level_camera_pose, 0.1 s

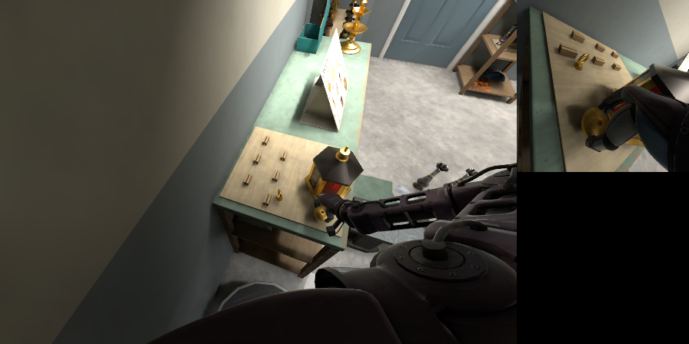R 217 669 284, -1 100 3, -35 -3 94, 45, tips 13 7 104, 20 66 105, 6 65 106, -8 35 48, -18 35 43. Base. Head -18 56. Camera 719, 0 83 56, 100 0 0
R554667321499600503465497594045t500500500i500500500m500500500r500500500l500500500 B500500500 E500500

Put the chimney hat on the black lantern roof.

R554660320499600503461497592031t501514499i500495500m500493498r500501499l500501500 E501500
